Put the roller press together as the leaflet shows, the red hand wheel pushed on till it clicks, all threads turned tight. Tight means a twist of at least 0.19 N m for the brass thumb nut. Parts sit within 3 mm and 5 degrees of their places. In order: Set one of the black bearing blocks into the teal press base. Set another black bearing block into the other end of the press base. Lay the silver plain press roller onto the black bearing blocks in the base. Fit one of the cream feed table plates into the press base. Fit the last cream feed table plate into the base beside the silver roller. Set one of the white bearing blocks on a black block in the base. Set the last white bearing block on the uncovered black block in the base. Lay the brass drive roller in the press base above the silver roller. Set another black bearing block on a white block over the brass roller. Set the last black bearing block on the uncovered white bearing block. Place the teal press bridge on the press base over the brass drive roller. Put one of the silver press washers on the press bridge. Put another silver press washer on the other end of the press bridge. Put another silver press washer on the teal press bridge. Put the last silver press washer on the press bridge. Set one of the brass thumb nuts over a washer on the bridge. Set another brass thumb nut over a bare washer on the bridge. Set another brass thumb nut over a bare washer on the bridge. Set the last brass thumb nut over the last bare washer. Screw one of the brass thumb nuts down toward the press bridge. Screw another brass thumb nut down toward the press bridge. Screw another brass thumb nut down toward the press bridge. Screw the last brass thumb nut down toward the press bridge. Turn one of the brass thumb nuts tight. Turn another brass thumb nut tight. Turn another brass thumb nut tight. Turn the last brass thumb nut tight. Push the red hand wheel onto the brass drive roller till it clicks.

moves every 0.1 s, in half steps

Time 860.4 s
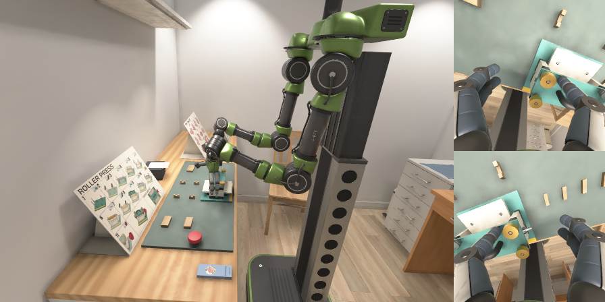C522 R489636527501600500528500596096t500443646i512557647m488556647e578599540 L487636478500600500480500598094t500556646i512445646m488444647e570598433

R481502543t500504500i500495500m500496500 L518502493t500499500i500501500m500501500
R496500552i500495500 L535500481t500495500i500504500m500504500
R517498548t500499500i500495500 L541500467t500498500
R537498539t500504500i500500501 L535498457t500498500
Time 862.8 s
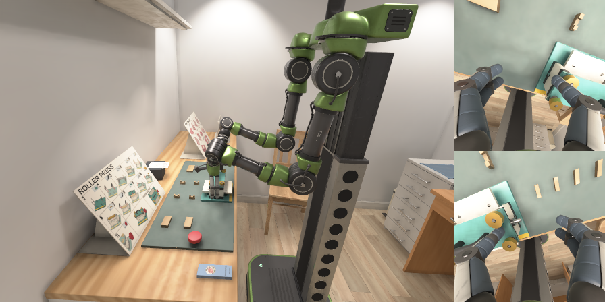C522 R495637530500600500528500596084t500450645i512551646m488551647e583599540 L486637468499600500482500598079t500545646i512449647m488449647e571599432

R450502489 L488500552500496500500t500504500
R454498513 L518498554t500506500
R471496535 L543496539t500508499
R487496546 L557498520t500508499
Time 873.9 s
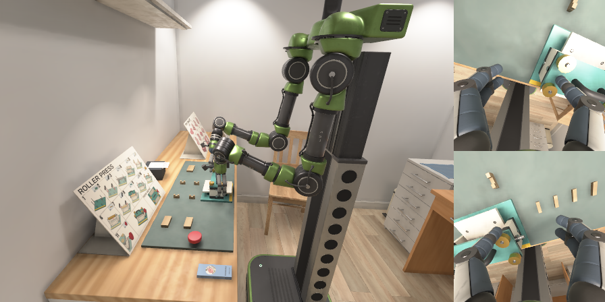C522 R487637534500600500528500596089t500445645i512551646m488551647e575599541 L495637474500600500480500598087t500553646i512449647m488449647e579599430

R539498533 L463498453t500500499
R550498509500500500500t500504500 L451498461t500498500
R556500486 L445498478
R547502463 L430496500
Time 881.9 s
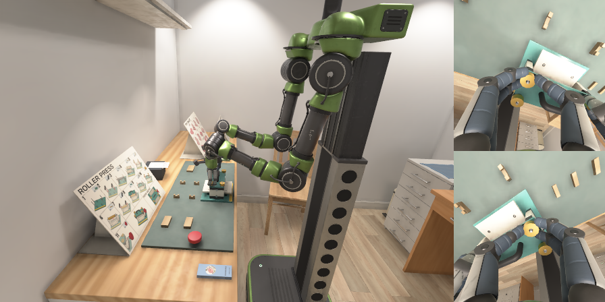C522 R487637520501600501554499584014t500485644i512516646m488515646e581599539 L484637485500600499479501598012t500515644i512490644m488483646e566598435

R500498498498592502500t500516493i500486495m500486494 L508498502502582500500i500512495m500522491
R500498498500588502500t500519491i500484494m500484493 L508498502502582500500
R500498498500566502500t500521490i500482493m500481492 L508498500500582498500
Rt500524488i500480492m500479491 L508498500500580498500
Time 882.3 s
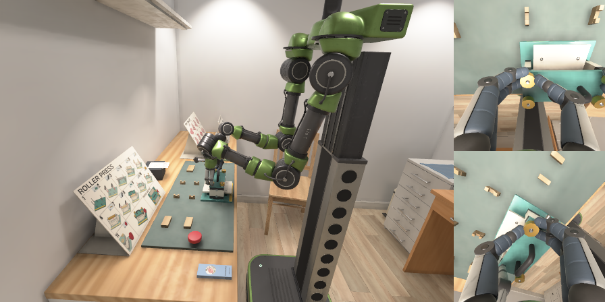C522 R487637520501600500586499551014t500485644i512516646m488515646e585599539 L484637486499600500521500598012t500515644i512490644m488483646e560596437

R502498498i500480491 L508498500500560498500
L506498498
Li500516493
hold
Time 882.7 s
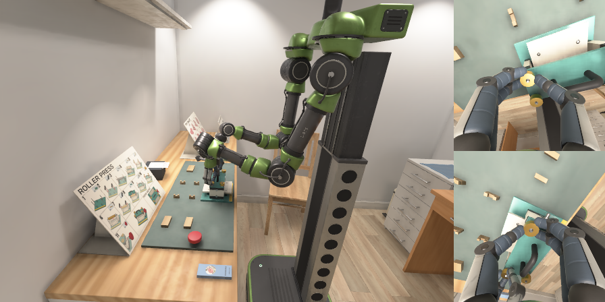C522 R487637520500600500589500545014t500485644i512516646m488515646e586599540 L485636486500600500545500590013t500515644i512488645m488484646e557595439

hold
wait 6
R502496500t500512495i500490496m500489496 L504498496t500489495i500509497m500511496
Rt500499500i500499500m500499500 L504496494t500499500i500501500m500501500
R502492502t500499500i500501500m500501500 L504492494t500501500i500499500m500499500
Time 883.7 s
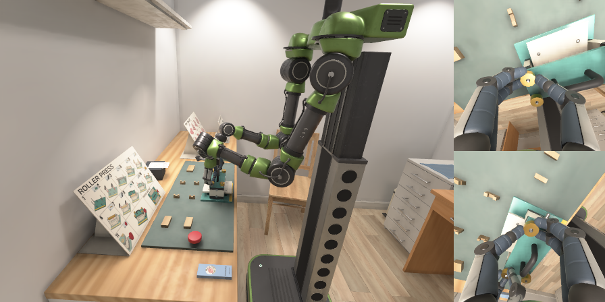C522 R487637520500600500589500545015t500484644i512517646m488516646e586599540 L485636486500600500545500589014t500517644i512487646m488484646e556595439

R502490500500494502500t500498500i500502500m500503500 L504490496500496500500t500502500i500497500m500497500
R504490500500466500500t500497500i500503500m500503500 L504490496500468500500t500503500i500496500m500496500
R504492500500432500500i500503500m500503500 L504492498500434500500
R504494500500404500500t500498500 L502494498500408500500
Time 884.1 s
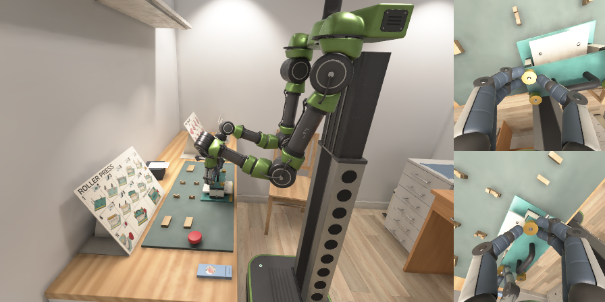C522 R487636520500600500582499557022t500481644i512520646m488519647e585599539 L485635485500600500533500594021t500520644i512483646m488480646e558596438

R502496500500390500500t500498500m500503500 L502498500500394500500
R500498498500386500500t500498501i500501500 L500498500502390502500
R500498498498384500500 L500500500502388502500t500499499
R500502498498384500500 L502502500502388502500
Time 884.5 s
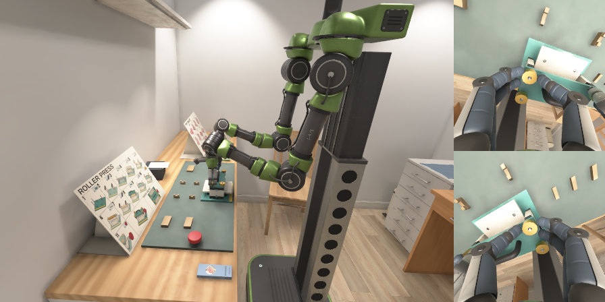C522 R487636520500600501536499593026t500478645i512521647m488522647e578599539 L485635485501600499476501597023t500521644i512483646m488480646e567598435

R502504498498390500500t500503500i500496500m500495500 L502504500502392502500t500499501i500503501m500504500
R504506498498418500500t500505500i500495500 L500506502502422502500t500504502m500505500
R504506498m500495500 L498506500500454502500i500504500
R504504498t500505500i500495500m500495500 Li500501500m500505500
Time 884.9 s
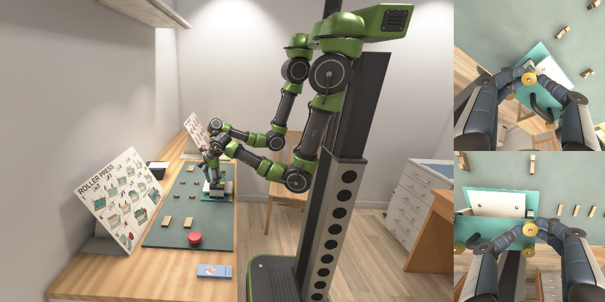C522 R487636520500600500490500600020t500481645i512518647m488518647e570598539 L485636485500600500436500577022t500522645i512484647m488483647e572599434

Rt500499500i500495500m500499500 L500502500t500495499i500504499m500503499
Rt500505498i500496498m500495498 Lt500484495i500512496m500511496
R502502500500504500500t500515493i500489495m500487495 L500502500500504500500t500475489i500519492m500518492
R502500500500524500500t500525488i500482492m500480492 L500500502500528500500t500476488i500521490m500520491
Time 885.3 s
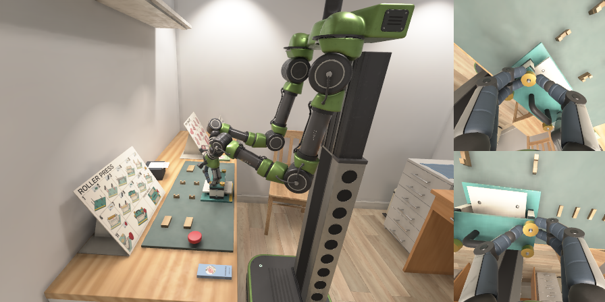C522 R488637520500600500485500599018t500482645i512516647m488517647e570598539 L485636485500600500432500573016t500518644i512486646m488484646e572599434

R502500498500546500500t500526486i500480491m500479491 L502500502500554500500t500477489i500521491m500522491
R502498498500566500500t500525488i500481492 L504498502500576500500i500518492
R502498500500574500500t500524488 L504498502502588500500m500522490
R502498500500578500500 L504498502502592502500m500521491
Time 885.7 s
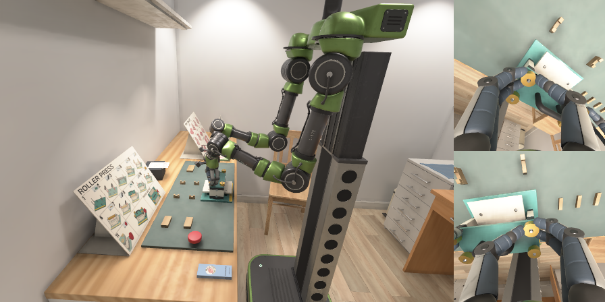C522 R487637520500600500514500599013t500485644i512515646m488516646e574598539 L485636485501600499460501591013t500517643i512488646m488486646e569598435

R502498500500580502500 L502498502502594502500
R502498500500582502500 L500498500502594502500i500521490m500517492
R502498498498582502500 L498498500502590500500
R502498498498580502500 L498498500502568500500
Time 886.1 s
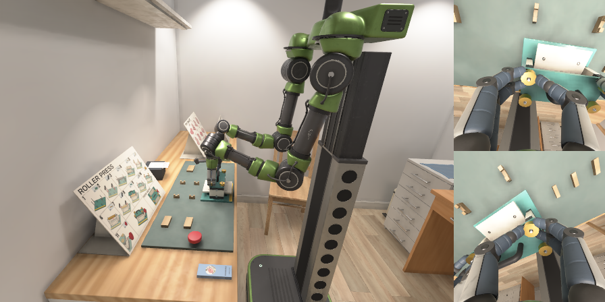C522 R487637520500600501554499584013t500485644i512514645m488516646e581599539 L485636485500600499507501600013t500517644i512486646m488488645e563597436

R502498498498580500500
R502498498498582500500 Li500524489m500515493
R502498498498578500500
R502498496500558502500
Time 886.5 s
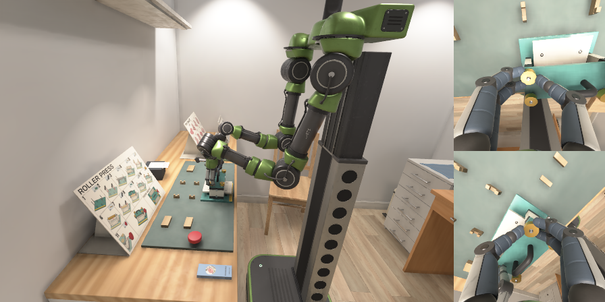C522 R487637520501600500583499555013t500485644i512514645m488516646e585599539 L486637485500600500523500597013t500517644i512485647m488489645e561597437

hold
R504498496500516502500 Li500526488m500513494
hold
hold
